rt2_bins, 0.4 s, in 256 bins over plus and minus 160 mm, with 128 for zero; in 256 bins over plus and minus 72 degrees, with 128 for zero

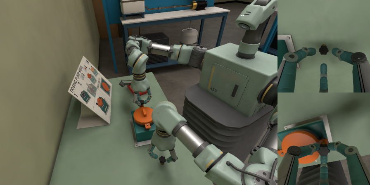R 404 -233 143, 0 0 -100, -89 -46 0, 21, tips 0 -18 145, 16 9 145, -16 10 146. L 457 37 72, 0 0 -100, -20 98 0, 44, tips 0 30 147, 26 -15 147, -26 -15 147. Base. Camera 679 316 669, -35 -72 -60, -88 48 -7

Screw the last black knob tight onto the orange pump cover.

0 128 128 128 128 128 50 244 128 128 128 128 128 128 128 128 128 128 128 128 128 128 128 176 128 128 128 128 128 128 128 128 128 128 128 128
